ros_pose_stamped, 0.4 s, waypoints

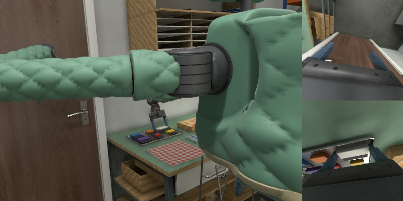R 915 -257 819, -42 0 -91, -1 -100 0, 92. L 755 467 1159, 0 0 -100, 0 100 0, 110. Base. Camera -430 707 1346, 82 -54 -19, -56 -83 -6
right_pose: {position: {x: 0.9155, y: -0.2570, z: 0.8191}, orientation: {x: -0.976, y: 0.004, z: 0.218, w: 0.001}}
right_gripper: {position: 0.0919}
left_pose: {position: {x: 0.7548, y: 0.4671, z: 1.1590}, orientation: {x: 0.000, y: -1.000, z: 0.001, w: 0.001}}
left_gripper: {position: 0.1100}
base: {forward: 0.0000, left: 0.0000, turn_left: 0.000}

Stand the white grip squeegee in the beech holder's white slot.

right_pose: {position: {x: 0.9160, y: -0.2567, z: 0.8199}, orientation: {x: -0.977, y: 0.005, z: 0.215, w: 0.002}}
right_gripper: {position: 0.0495}
left_pose: {position: {x: 0.7546, y: 0.4670, z: 1.1592}, orientation: {x: 0.000, y: -1.000, z: 0.000, w: 0.001}}
base: {forward: -0.0004, left: -0.0003, turn_left: 0.000}
